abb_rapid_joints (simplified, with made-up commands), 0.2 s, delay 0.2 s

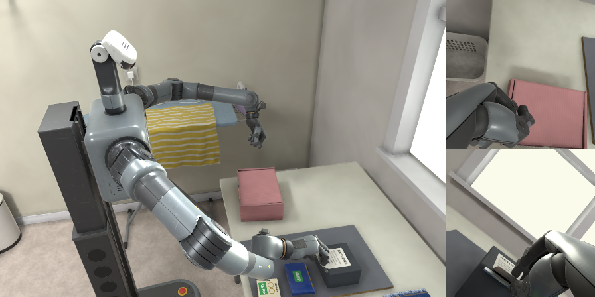R joints 46 71 -98 92 -41 -49 144, 608 -318 112, 55 -6 -83, 83 -10 55, 2, tips 17 36 124, 24 56 125, 6 53 125, -13 51 121. L joints 50 64 -53 83 106 -76 53, 566 241 214, -56 -64 -52, -63 -8 77, 0, tips 38 -63 102, 25 -42 65, 6 -40 65, -13 -37 59. Torso joints 716. Base. Camera 159 -996 1034, 18 83 -53, 97 -24 -5
T_ROB_R: MoveAbsJ [46.2,71.0,-97.9,91.6,-40.9,-48.6,143.8], v10, fine, tool0;
T_ROB_R: g_MoveTo 2.2;
T_ROB_R: Set_thumb [16.9,36.0,123.7];
T_ROB_R: Set_index [24.3,56.0,124.7];
T_ROB_R: Set_middle [5.6,53.3,124.6];
T_ROB_R: Set_ring [-13.0,51.4,121.4];
T_ROB_L: MoveAbsJ [49.7,63.9,-53.1,82.7,106.2,-76.0,52.9], v10, fine, tool0;
T_ROB_L: g_MoveTo 0.0;
T_ROB_L: Set_thumb [37.5,-63.1,102.1];
T_ROB_L: Set_index [24.7,-42.3,64.7];
T_ROB_L: Set_middle [5.6,-39.8,64.8];
T_ROB_L: Set_ring [-13.0,-37.4,59.3];
Set_torso [715.6];
Set_base [0.0,0.0,0.0];

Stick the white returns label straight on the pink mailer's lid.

T_ROB_R: MoveAbsJ [48.6,72.9,-96.2,93.2,-37.4,-45.9,140.4], v150, fine, tool0;
T_ROB_R: g_MoveTo 0.0;
T_ROB_R: Set_thumb [17.8,45.4,121.1];
T_ROB_R: Set_index [24.0,50.3,122.8];
T_ROB_R: Set_middle [5.6,51.3,124.5];
T_ROB_R: Set_ring [-13.0,49.5,120.4];
T_ROB_L: Set_thumb [36.9,-63.6,101.3];
T_ROB_L: Set_index [24.7,-41.9,64.7];
T_ROB_L: Set_middle [5.6,-39.9,64.7];
T_ROB_L: Set_ring [-12.8,-37.5,59.2];
Set_base [0.2,0.0,0.0];
